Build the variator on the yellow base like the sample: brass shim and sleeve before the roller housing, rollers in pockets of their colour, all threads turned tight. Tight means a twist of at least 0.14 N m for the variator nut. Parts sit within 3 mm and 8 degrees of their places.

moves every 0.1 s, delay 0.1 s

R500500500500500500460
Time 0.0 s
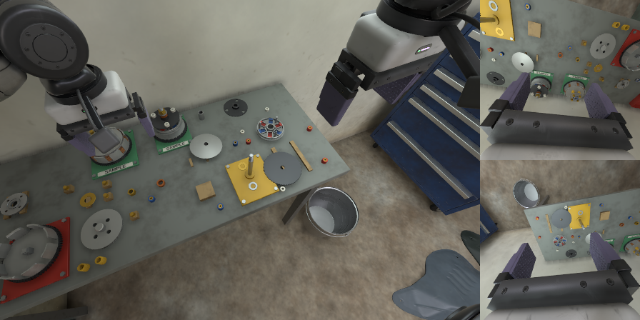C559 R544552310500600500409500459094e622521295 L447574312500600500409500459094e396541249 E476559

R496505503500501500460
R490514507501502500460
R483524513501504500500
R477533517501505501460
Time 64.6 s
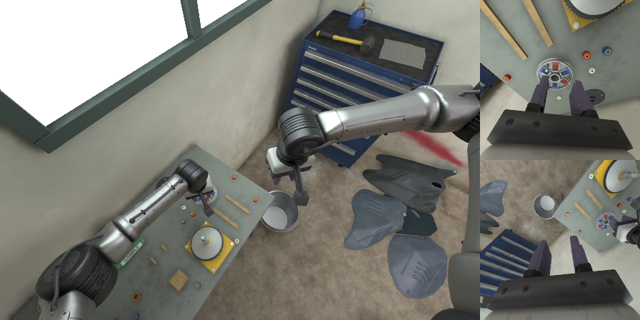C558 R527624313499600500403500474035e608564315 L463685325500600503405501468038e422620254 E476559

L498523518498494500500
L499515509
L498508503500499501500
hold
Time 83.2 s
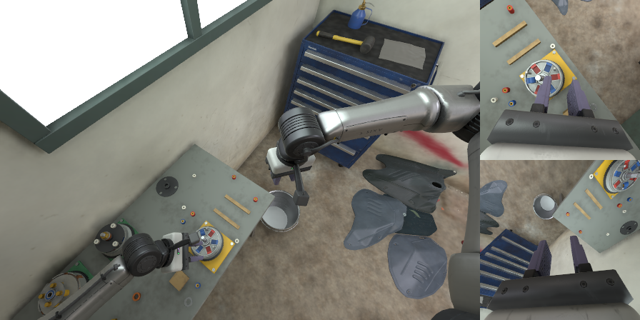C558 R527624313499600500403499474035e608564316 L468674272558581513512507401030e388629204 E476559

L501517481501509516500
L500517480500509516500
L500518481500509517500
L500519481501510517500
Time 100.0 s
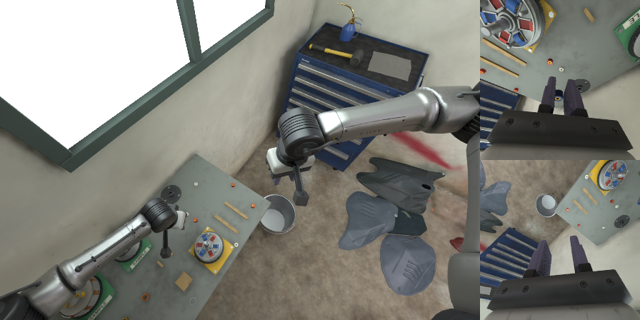C559 R528622314499600500403499476035e609563314 L443688301501599514401500512017e393617234 E476559

B499499452
B498499443
B498499436
B498499430
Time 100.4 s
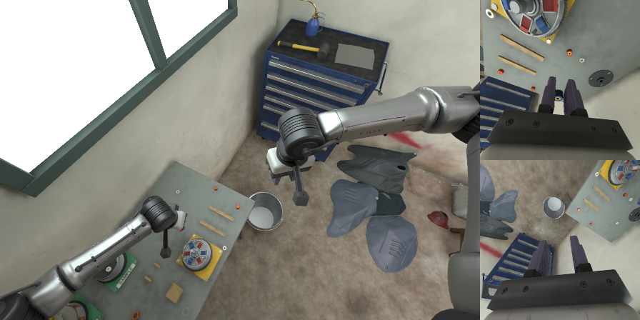C558 R532622310499600500403499477035e613562309 L447688299501599514401500513017e397617233 E476559

B499498426
B499498423
B498499423
B498498423
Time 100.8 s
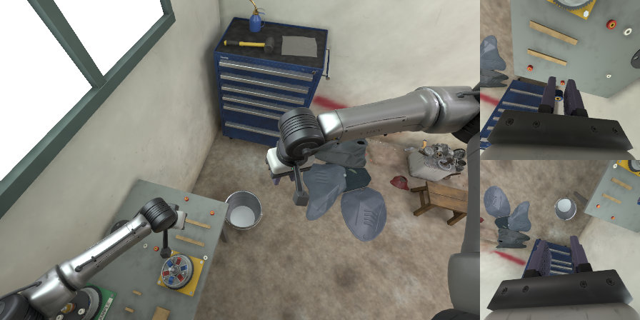C559 R535623311499600500402499478035e616564310 L450689301502599514401500514017e399618234 E476559

B499498426
B499498430
B499498436
B499498443
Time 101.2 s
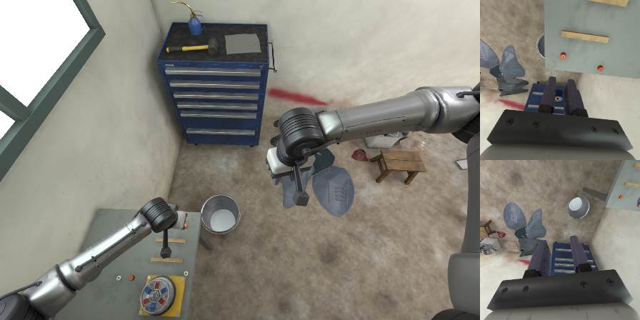C559 R530624310499600500402499478035e611564309 L445690300502599514401500514017e394619234 E476559

B500499451
B500499461
B499499471
B500499482
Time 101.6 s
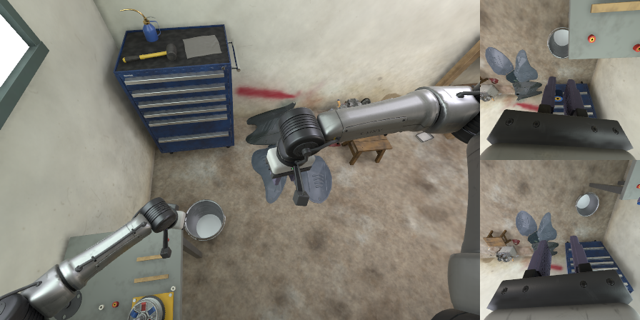C559 R529619308499600500403499477035e610559308 L444685297501599514401500512017e394614230 E476559

B500500493
hold
hold
hold
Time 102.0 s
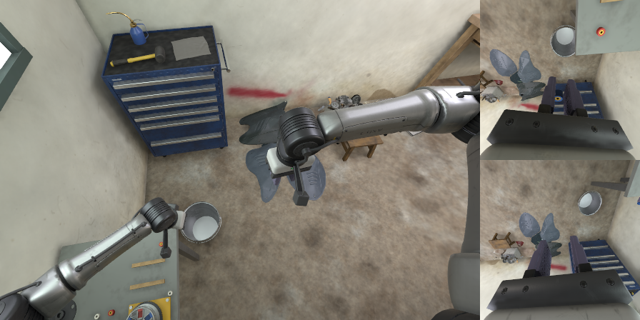C559 R526621313499600500403499475035e608561315 L442687300501599514401500511017e393616233 E476559

hold
hold
E502500
E515501
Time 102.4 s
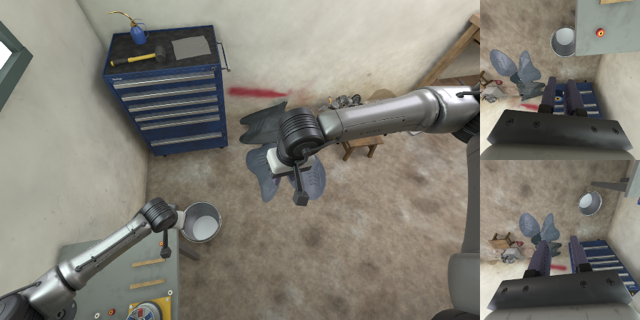C559 R527621314499600500403499475035e608561315 L442687301501599514401500511017e393616233 E476559

E539503
E571506
E603509
E628511
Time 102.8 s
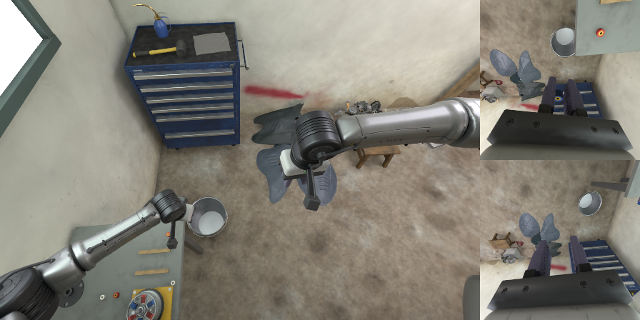C559 R534619305499600500401499485035e615559299 L449685301502599513402500521017e393614238 E484559

E646512
E653513
E651512
E639511
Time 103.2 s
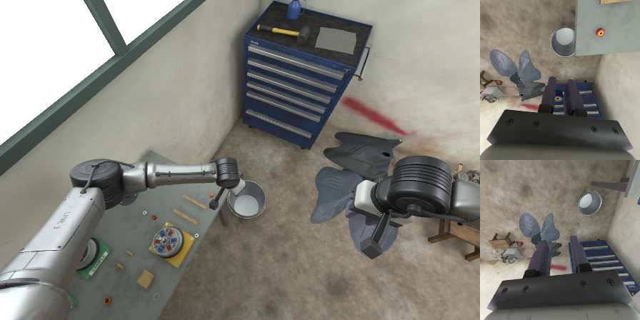C562 R568620279500600501408499538035e633560231 L492686319509599510427500568017e412615294 E518562

E617510
E587507
E552504
hold
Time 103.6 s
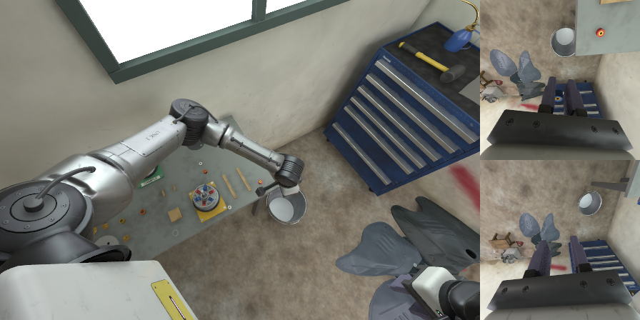C564 R582620234500600501445499584035e609561158 L543686310513599503478500598017e463615335 E549565

hold
hold
hold
hold
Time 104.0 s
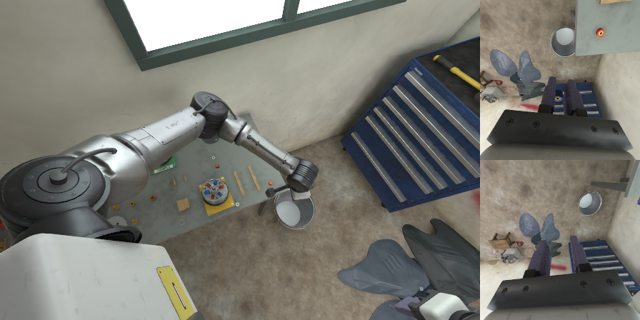C565 R581620223500600501457499590035e598561144 L552686304514599502491500600017e476615339 E554565

hold
L495496500499498503500
L490493500497496507500
L482491501495493511500
L475492501494491513500
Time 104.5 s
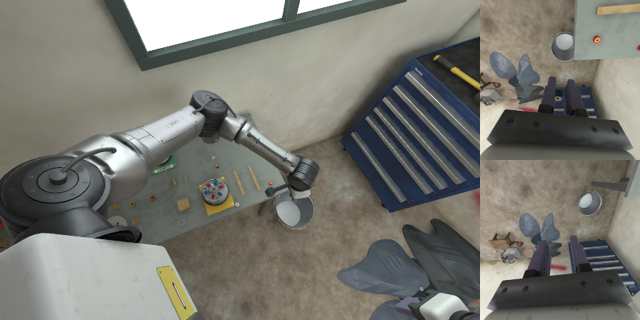C565 R581620223500600501457499590035e598561144 L549684304507600499487502599017e476615340 E554565

L471493501493491514500
L469494501493491514500
L469495501493491514500
L468496501493491515500
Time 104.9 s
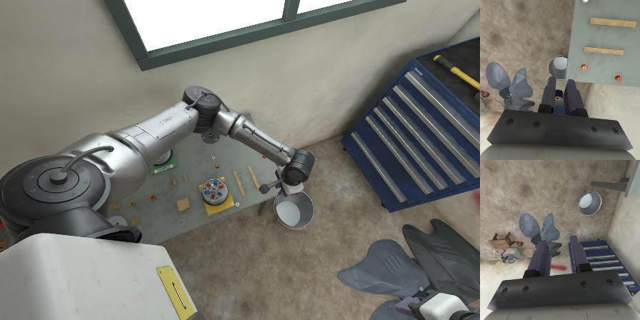C565 R581620223500600501457499590035e598561144 L536681305487598489472507596017e471613342 E554565

L468497501494491515500
L469497501494490514500
L468498501493490514500
L468498501493491514500e485498505
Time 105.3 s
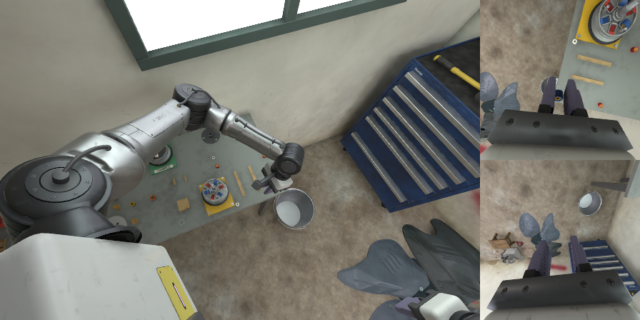C565 R581620223500600501457499590035e598561144 L522680305468592476457509590017e465613345 E554565

L469499500493491515500
L469500501493491515500
L468501500493491514500
L468502501494491514500
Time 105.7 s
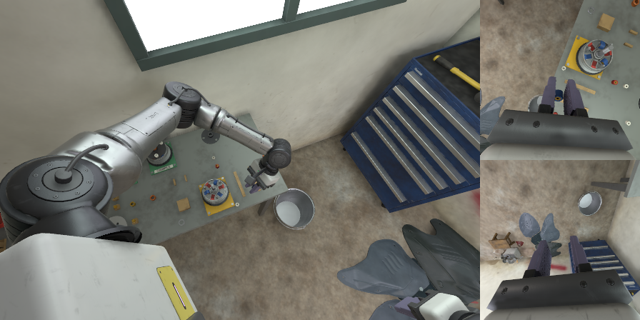C565 R581620223500600501457499590035e598561144 L508680306453580461443506582017e458613346 E554565

L469503501494491514500
L470504501493491514500
L470506501493491515500
L471509501494491514500
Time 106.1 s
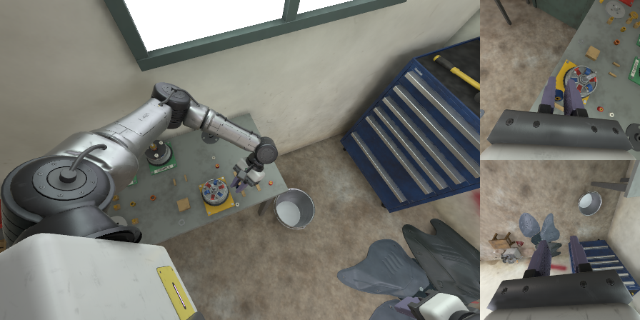C565 R581620223500600501457499590035e598561144 L494681306444564447431500573017e449615347 E554565

L472512500494491514500
L473516500493491514500
L477523500494492513500
L482528500495493511500
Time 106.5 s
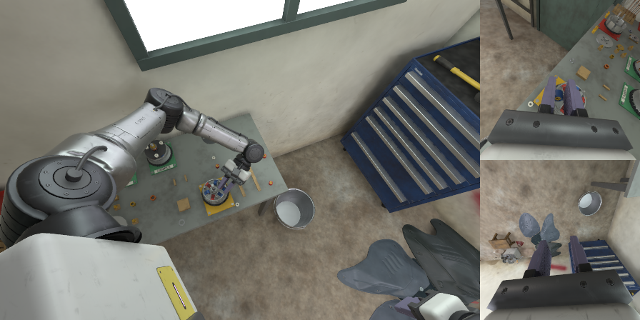C565 R581620223500600501457499590035e598561144 L482687306441545434423491563017e444618345 E554565

L489527500497495507500
L495524501499498504500
L498519501
L499514500500500500500
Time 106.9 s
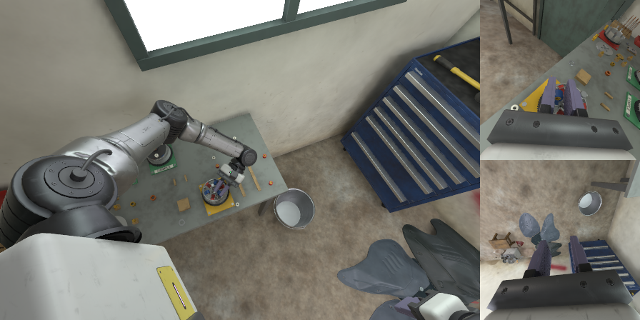C565 R581620223500600501457499590035e598561144 L478699307441537428420486559017e445625340 E554565

L499507501e505501499
L500502501
hold
hold
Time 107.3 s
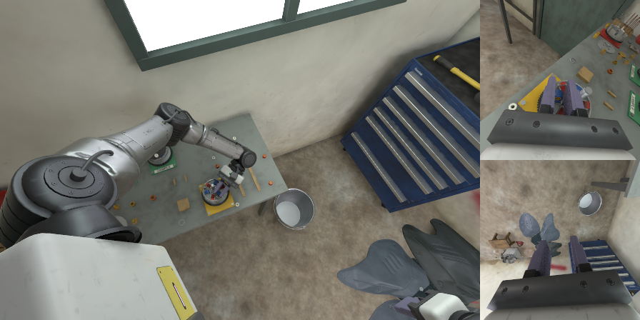C565 R581620223500600501457499590035e598561144 L478701307441537428420486558017e447626339 E554565

L499503499
L499506500500500499500
L499506500
L499504500499500500500
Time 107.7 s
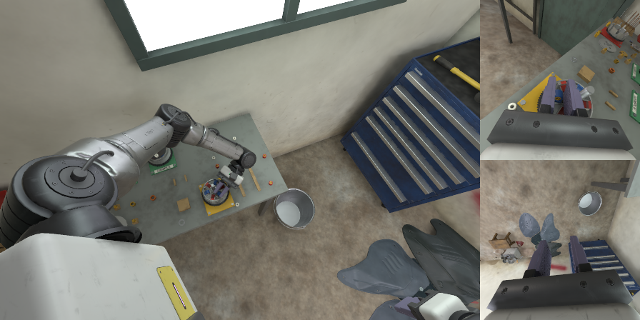C565 R581620223500600501457499590035e598561144 L477703307441537428420487558017e447627339 E554565

L500502500498500502500
L500500500495500504500
L501500501492501506500
L502500502490501508500
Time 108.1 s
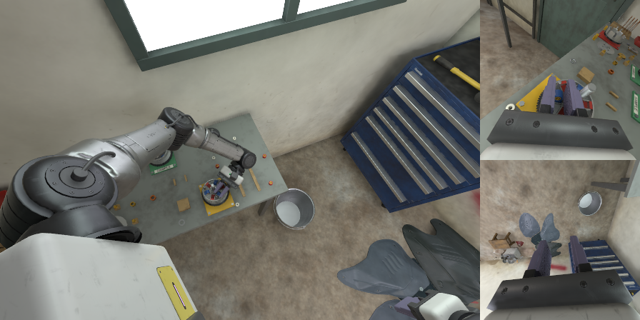C565 R581620223500600501457499590035e598561144 L477704307440531426421487559017e449629337 E554565

L502500501493500506500
hold
hold
hold
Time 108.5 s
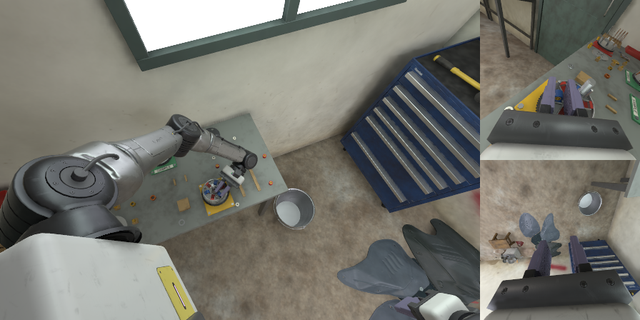C565 R581620223500600501457499590035e598561144 L478704308438521424422486561017e454632333 E554565

L500500500500500500503
hold
hold
hold
hold
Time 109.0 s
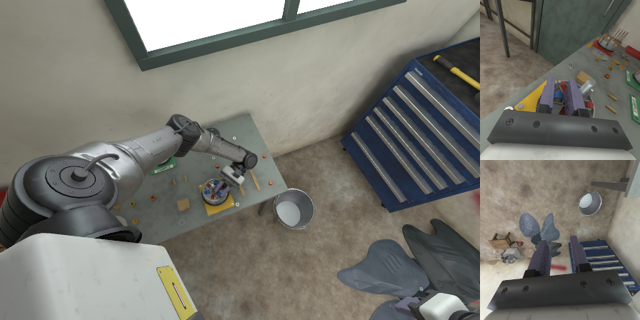C565 R581620223500600501457499590035e598561144 L478704307438521424422486561020e454632333 E554565

hold
L501492500503500497500
L502482500506500495500
L501473501508500494500
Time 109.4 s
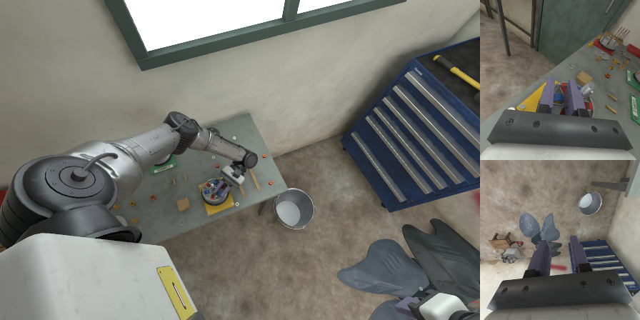C565 R581620223500600501457500590035e598561144 L478701307438525425421487560020e452631335 E554565

L502466500507500495510
L501462500
L500463501501500499500e486478516
L499476504501503495500
